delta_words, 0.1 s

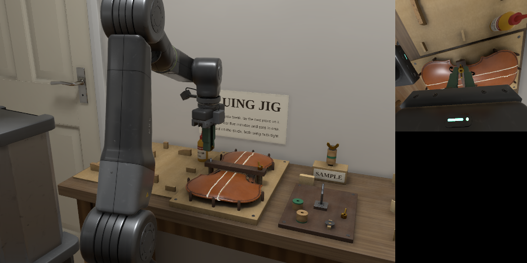R 30 396 1062, 0 100 0, 55 0 83, 13. Base. Camera 507, 0 31 95, 100 1 0

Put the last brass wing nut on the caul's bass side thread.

R right 3 down 6 near 2 close 6
